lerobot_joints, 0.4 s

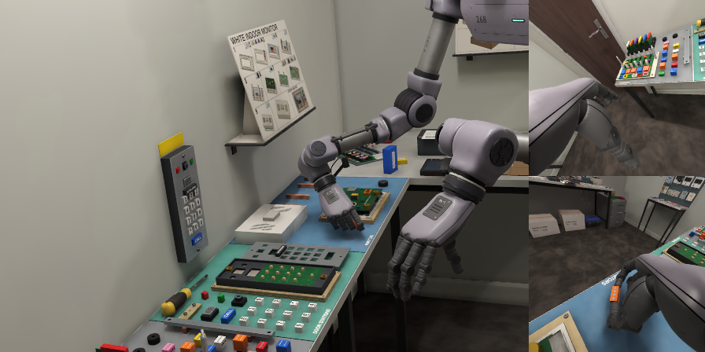R joints 11 10 71 47 -95 -73, 364 -239 16, -38 4 -92, 23 97 -5, 13, tips 15 26 108, 22 65 110, 5 43 68, -11 41 61, -27 38 55. L joints 22 23 85 23 -71 -2, 593 425 223, 0 0 -100, -100 0 0, 96, tips 15 12 123, 26 -105 124, 5 -106 125, -16 -106 122, -40 -102 103. Torso joints 674. Base. Camera 1113 1197 706, -31 -90 -30, -93 36 -11
{"right_j1.pos": 11.1, "right_j2.pos": 9.5, "right_j3.pos": 70.5, "right_j4.pos": 46.8, "right_j5.pos": -95.3, "right_j6.pos": -73.0, "right_grip.pos": 14, "right_thumb_x.pos": 15.0, "right_thumb_y.pos": 25.9, "right_thumb_z.pos": 108.3, "right_index_x.pos": 22.5, "right_index_y.pos": 64.5, "right_index_z.pos": 109.7, "right_middle_x.pos": 5.0, "right_middle_y.pos": 43.3, "right_middle_z.pos": 67.8, "right_ring_x.pos": -11.5, "right_ring_y.pos": 40.8, "right_ring_z.pos": 60.6, "right_little_x.pos": -27.3, "right_little_y.pos": 38.4, "right_little_z.pos": 54.6, "left_j1.pos": 22.1, "left_j2.pos": 22.6, "left_j3.pos": 85.3, "left_j4.pos": 23.2, "left_j5.pos": -70.7, "left_j6.pos": -1.9, "left_grip.pos": 100, "left_thumb_x.pos": 15.0, "left_thumb_y.pos": 12.0, "left_thumb_z.pos": 123.1, "left_index_x.pos": 25.9, "left_index_y.pos": -105.4, "left_index_z.pos": 124.4, "left_middle_x.pos": 5.0, "left_middle_y.pos": -106.2, "left_middle_z.pos": 125.3, "left_ring_x.pos": -16.1, "left_ring_y.pos": -106.4, "left_ring_z.pos": 121.7, "left_little_x.pos": -39.7, "left_little_y.pos": -102.0, "left_little_z.pos": 103.2, "t1.pos": 674.2, "forward.pos": 0.0, "left.pos": 0.0, "turn_left.pos": 0.0}

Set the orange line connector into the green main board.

{"right_j1.pos": 14.6, "right_j2.pos": 8.7, "right_j3.pos": 62.6, "right_j4.pos": 45.2, "right_j5.pos": -95.0, "right_j6.pos": -74.2, "right_grip.pos": 10, "right_thumb_x.pos": 15.4, "right_thumb_y.pos": 28.0, "right_thumb_z.pos": 107.7, "right_index_x.pos": 22.5, "right_index_y.pos": 62.4, "right_index_z.pos": 109.0, "right_middle_x.pos": 5.0, "right_middle_y.pos": 43.3, "right_middle_z.pos": 68.4, "right_ring_x.pos": -11.4, "right_ring_y.pos": 40.9, "right_ring_z.pos": 60.6, "right_little_x.pos": -27.1, "right_little_y.pos": 38.4, "right_little_z.pos": 54.5, "left_j1.pos": 22.2, "left_j2.pos": 22.7, "left_j3.pos": 85.3, "left_j4.pos": 23.2, "left_j5.pos": -70.8, "left_j6.pos": -1.9, "left_grip.pos": 100, "left_thumb_x.pos": 15.0, "left_thumb_y.pos": 11.9, "left_thumb_z.pos": 123.1, "left_index_x.pos": 25.9, "left_index_y.pos": -105.4, "left_index_z.pos": 124.4, "left_middle_x.pos": 5.0, "left_middle_y.pos": -106.2, "left_middle_z.pos": 125.3, "left_ring_x.pos": -16.1, "left_ring_y.pos": -106.4, "left_ring_z.pos": 121.7, "left_little_x.pos": -39.7, "left_little_y.pos": -102.0, "left_little_z.pos": 103.2, "t1.pos": 674.3, "forward.pos": 0.1, "left.pos": 0.0, "turn_left.pos": 0.0}
